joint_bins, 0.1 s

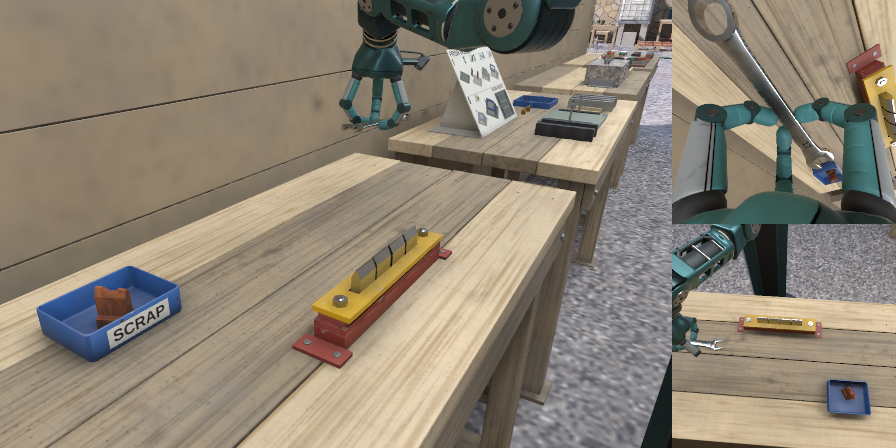R joints 44 26 78 -26 -75 -133, 408 -377 180, 4 2 -100, 0 100 2, 19, tips 0 -16 135, 19 11 138, -13 8 136. Torso joints 839. Base. Camera 341 563 389, 13 -91 -40, -99 -15 1

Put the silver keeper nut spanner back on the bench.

127 137 116 129 133 123 8 128 128 128 128 128 128 128 128 128 128 128 128 128
